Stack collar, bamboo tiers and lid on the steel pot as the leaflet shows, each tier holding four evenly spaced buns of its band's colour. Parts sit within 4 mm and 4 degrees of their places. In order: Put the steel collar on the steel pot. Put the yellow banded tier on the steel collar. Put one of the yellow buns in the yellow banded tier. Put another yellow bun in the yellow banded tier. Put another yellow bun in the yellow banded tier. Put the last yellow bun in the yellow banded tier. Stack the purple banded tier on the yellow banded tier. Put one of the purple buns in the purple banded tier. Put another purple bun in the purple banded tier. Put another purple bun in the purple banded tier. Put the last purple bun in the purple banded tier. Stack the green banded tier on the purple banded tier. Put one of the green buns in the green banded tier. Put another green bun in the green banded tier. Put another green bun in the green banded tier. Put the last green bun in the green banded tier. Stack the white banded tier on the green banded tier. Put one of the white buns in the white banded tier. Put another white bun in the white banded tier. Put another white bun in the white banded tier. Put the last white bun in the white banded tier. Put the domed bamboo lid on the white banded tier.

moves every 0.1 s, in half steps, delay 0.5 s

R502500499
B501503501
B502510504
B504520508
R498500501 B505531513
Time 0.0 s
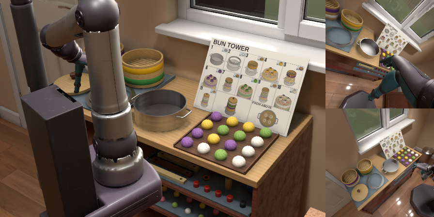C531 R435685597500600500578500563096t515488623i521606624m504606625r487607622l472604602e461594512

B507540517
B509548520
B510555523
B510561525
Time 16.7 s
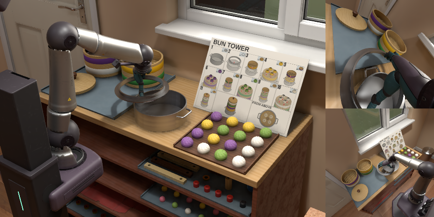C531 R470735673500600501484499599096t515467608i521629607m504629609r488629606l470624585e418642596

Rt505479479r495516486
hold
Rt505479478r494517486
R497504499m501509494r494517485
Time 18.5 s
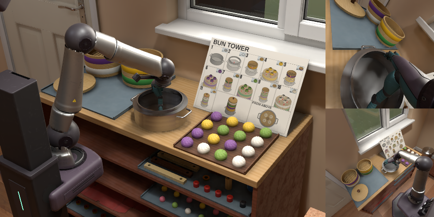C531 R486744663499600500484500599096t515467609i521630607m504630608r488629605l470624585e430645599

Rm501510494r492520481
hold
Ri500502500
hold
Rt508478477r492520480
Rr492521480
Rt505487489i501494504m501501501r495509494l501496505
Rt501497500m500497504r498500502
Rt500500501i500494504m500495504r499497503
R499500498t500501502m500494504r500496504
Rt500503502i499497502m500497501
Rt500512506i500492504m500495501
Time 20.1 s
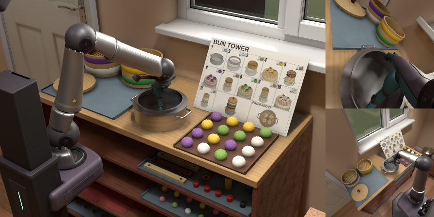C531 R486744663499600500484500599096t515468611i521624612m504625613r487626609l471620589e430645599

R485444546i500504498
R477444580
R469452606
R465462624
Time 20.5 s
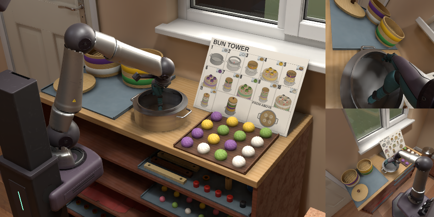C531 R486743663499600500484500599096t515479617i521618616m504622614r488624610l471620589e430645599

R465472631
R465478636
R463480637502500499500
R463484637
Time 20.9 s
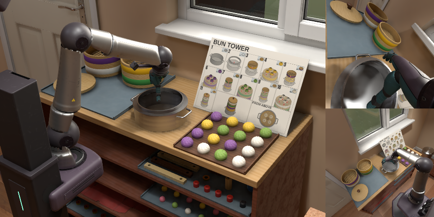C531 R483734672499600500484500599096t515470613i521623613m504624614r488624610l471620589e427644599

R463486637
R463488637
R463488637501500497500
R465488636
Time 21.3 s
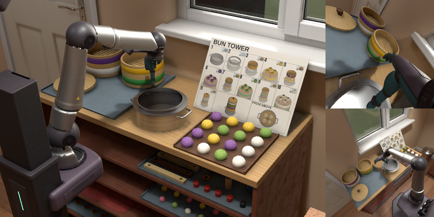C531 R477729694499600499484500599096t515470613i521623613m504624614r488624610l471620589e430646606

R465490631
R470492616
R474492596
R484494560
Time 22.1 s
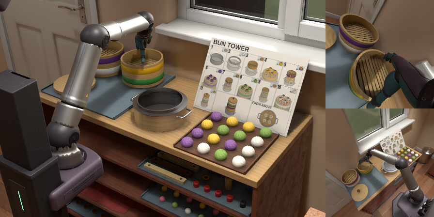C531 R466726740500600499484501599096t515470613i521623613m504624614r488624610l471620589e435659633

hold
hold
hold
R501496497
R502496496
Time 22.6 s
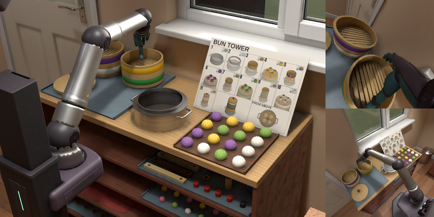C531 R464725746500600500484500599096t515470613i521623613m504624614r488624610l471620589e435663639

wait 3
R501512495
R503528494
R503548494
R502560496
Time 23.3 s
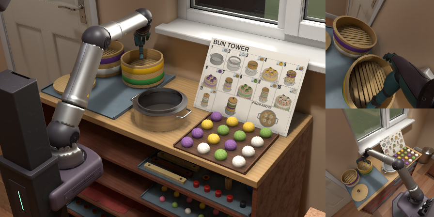C531 R465725745500600500484500599096t515470613i521623613m504624614r488624610l471620589e435663639

R501556497
R499544498
R500524496502500499500
R500510496
hold
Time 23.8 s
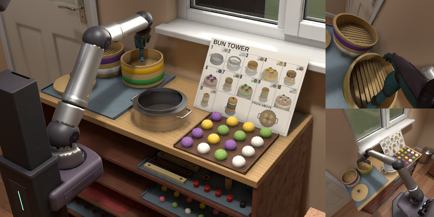C531 R465728745500600500484500599096t515470613i521623613m504624614r488624610l471620589e436663639

hold
hold
Rt500494494i500506494m500506494r500507494l499505495
hold
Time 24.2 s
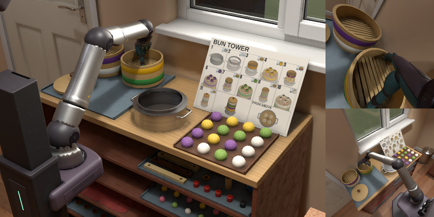C531 R465737745500600500484500599096t515470613i521623613m504624614r488624610l471620589e437665640

R501496497l499504495
Rt500495495m500504497
Rt501494494m500505497
Rt501493494
Rt501492493m500506496r499503498
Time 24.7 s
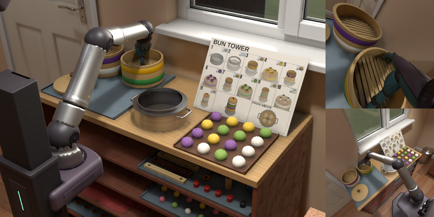C531 R465738745500600500484500599096t515468611i521626610m504626612r488628607l470622587e437665640

R499496498t501492493r499504497
R499490498t501491492m500507496e493502504
R499484498t502490492m499507496e493500504
R501470497t502489491m499508495r499504497e491498501
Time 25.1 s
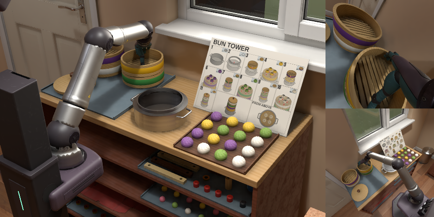C531 R465738745500600500484500599096t514468609i521629607m504627610r488629606l470623585e437665640

R500458493t502488491r499505497e493492495
R506454471t502488490m500509495r499505496
R514458444t503487489m500509494
R523464413t503486488m499510494r499506496
R529468391t503485487
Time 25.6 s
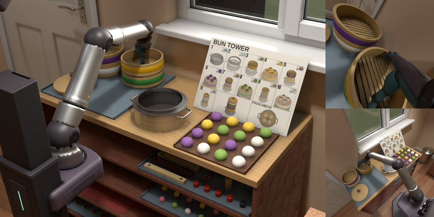C531 R465737745500600500484500599096t514468609i521629607m504628610r488629605l470624585e437664640

R532472375t503484486m499510493
R533476365t504484485m499511493r498507495
R534480363t504483484m499511492
R535486360t504483483m499512492
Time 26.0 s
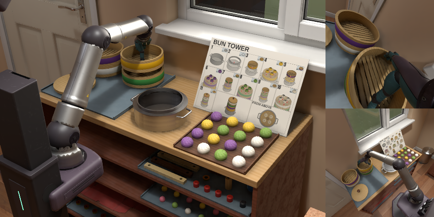C531 R466730741500600500484500599096t514468610i521629607m504628610r488629605l470624585e435661636

R535490360t504482483r498508494
R535494360t503481482
R535496360t503481481m499513491
R535498360t503480480m499514491r498509493
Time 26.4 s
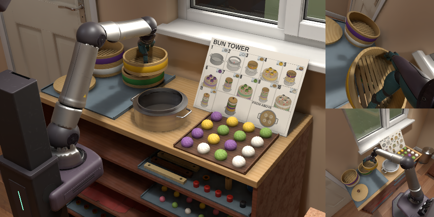C531 R471726722501600501484499599096t514468610i521629607m504628610r488629606l470624585e434652622

R536498362t504480479m499514490
R534498367t504479479r498510493
R528498385t504479478m499515489r498510492
R524498405t505478478r498511492
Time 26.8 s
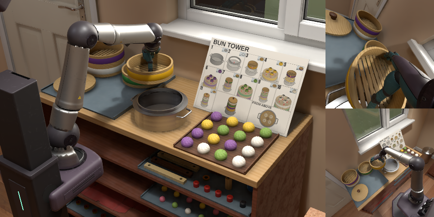C531 R477724698501600501484499599096t515468609i521629607m504628610r488629606l470624585e429646608

R514498441m499516489
R505498469t505478477
Rt506477477m499516488r497511491
Rt506477476m499516488r497512491
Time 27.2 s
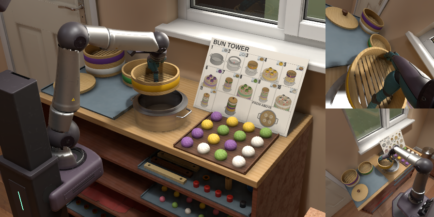C531 R483724675500600501484499599096t514468609i521629607m504628610r488629606l470624585e424643599

Rm499517488
Rr497512490
R502506499m499517487
R502522499501500497500t506476475r497513490
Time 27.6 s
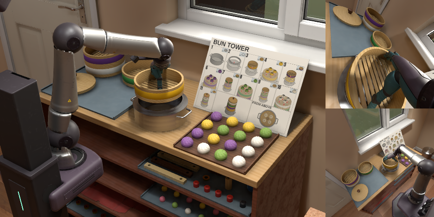C531 R486724663500600501484499599096t514468609i521629607m504628610r488629606l470624585e422643596

R501536497t507476475
R501540497501502497500m499517486r497513490
R501536497502502499500
R499526498m499517486r496513489
R499516498
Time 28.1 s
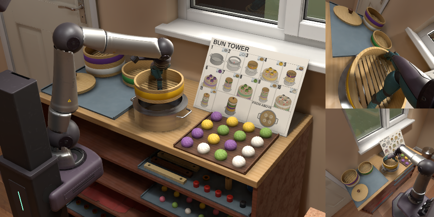C531 R486725663500600500484500599096t514468610i521629607m504629610r488629605l470624585e422643596

Rm499518487
R499502498t507475474
Rt508475474r496514489
Rm499518486r496514488
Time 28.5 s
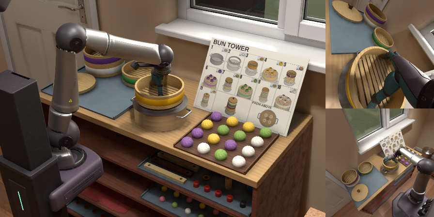C531 R487731663501600501485500599096t515469610i521629607m504629609r488630605l470624585e424643596

hold
Rt508475473
Rm499518486r495514488
Rt500495496i500499501m500501499r500501499
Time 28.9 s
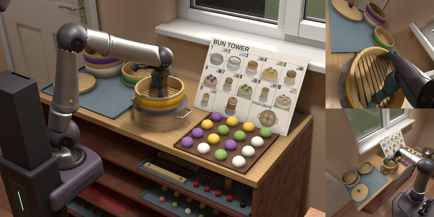C531 R486733663502600500485500599096t515469610i521629607m504629609r488630605l470624585e424643597

Rt503499501i501494507m500497503r499496502l499500500
Rt500507507i502489511m501492508r500455509l501480516
Rt496514510i502481514m502483513r501421490l505442518
Rt500517510i502482511m502481513r502422466l509421489
Rt502513507i501487507m501485509r501456457l508437458
Rr501486470l504474459
Rt500503501l500496478
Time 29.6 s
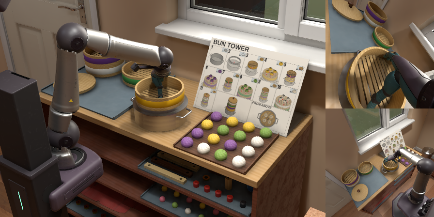C531 R486733663502600500485500599096t516469611i522627611m504627610r488627606l469623586e424643597

Rl500500494
Rr500500498l500501497
Rr500500498
hold
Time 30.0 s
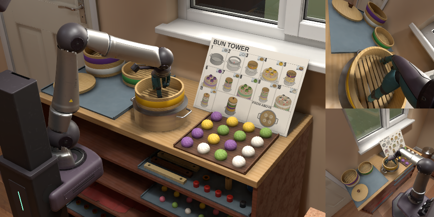C531 R486733663501600501485499599096t516486623i524607624m506608625r489541575l479539572e424643597

hold
hold
hold
hold
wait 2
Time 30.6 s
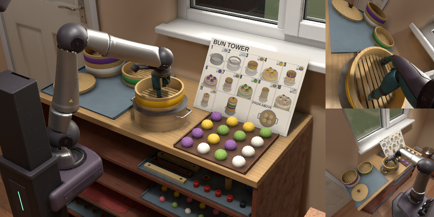C531 R486733663502600501485499599096t515488623i524606624m506606626r490540566l478540560e424643597

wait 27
R499488498t500508501i500494501m500495499
R502476496t500517501i500485501m500488499
R517456486t500516501i500486501m500488500
R535442473501500497500t500513500i500488500m500487500
R556434456i500495500m500488500
R568436442501500497500i500496500m500495500
R581450428501500497500t500502500i500501500
R591470418t500506500i500498500m500499500r500500499l501500499
R596494410500500496500t500501500i500497500m500497500r501500500l501500500
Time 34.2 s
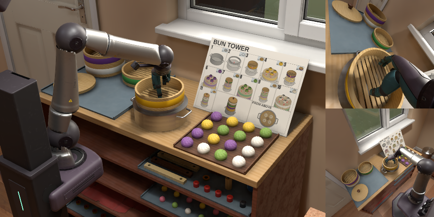C531 R487731663502600501485499599082t515500624i524595626m506598625r490540566l478540560e423643596

R597516405t500505500i500497500r500500499l500500499
R594538407t500497500r500500501l500499500
R590558409501500497500
R584574413500498496500
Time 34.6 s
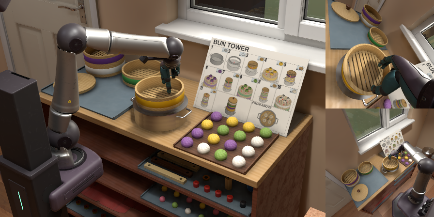C531 R498719654503600501485499599063t515509624i524587626m506587625r490540566l478540560e426644595

R578582416t500499500
R572586421
R568584426501500497500
R558576437500500496500
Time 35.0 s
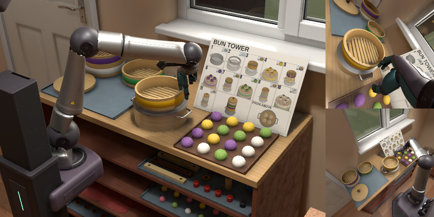C531 R515721639505600501485499599057t515512624i524585626m506584625r490540566l479539559e436647595

R546562448
R526540469
R512518484
Re504502507
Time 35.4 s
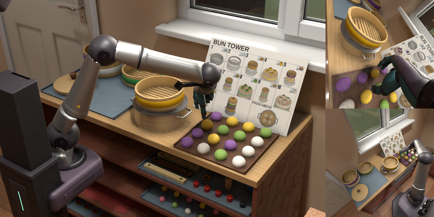C531 R529734624506600502484500599060t515509624i524585626m506584625r490540567l479539559e451654592

hold
hold
hold
hold
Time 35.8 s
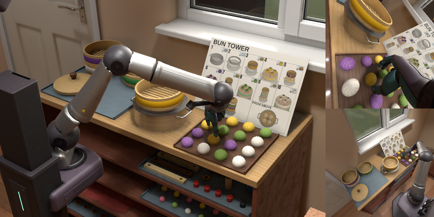C531 R538746615508600502484500599060t515509624i524585626m506584625r490540567l479539559e460661589

hold
hold
R495498503
hold
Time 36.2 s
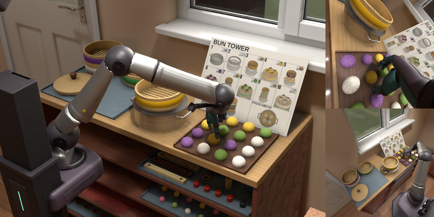C531 R538746614508600501484500599060t515509624i524585626m506584625r490540567l479539559e461661589

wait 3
R496526498t500506500i500495500m500495500
R495552499501500497500
R495560499i500495500m500495500
R495546499t500504500i500495500m500495500
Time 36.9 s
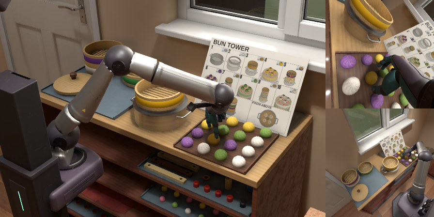C531 R538746615508600501484500599060t515509624i524585626m506584625r490540567l479539559e461661590

R497524499t500504500i500495500m500495500
Ri500495500m500495500
Rt500504500i500495500m500495500
Rt500499500i500494500m500495500
Ri500499500m501500500
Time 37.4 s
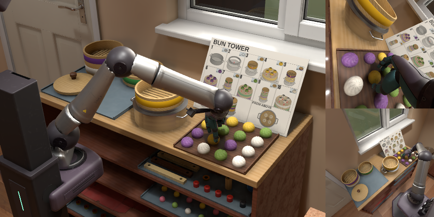C531 R537753615509600502484500599050t515515624i524580626m506579625r490540567l479539559e462662589

Rt500505499i500499499m500499499r500500498l500501499
Rt500508499i500499499r500500497l501501498
R497496499m500497499l501500497
R497482499i500497500r500500497l501500497
R494464501t500505500r500500497
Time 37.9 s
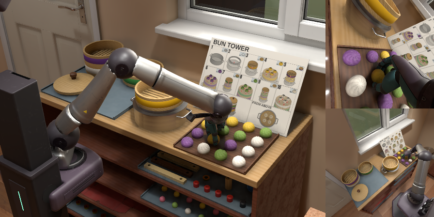C531 R537756615509600502484500599041t515517624i524573626m506573625r490540567l479539559e463663589

R479440512i499497500r500500497l500501498
R459420526r500501498
R437406543
R424400553
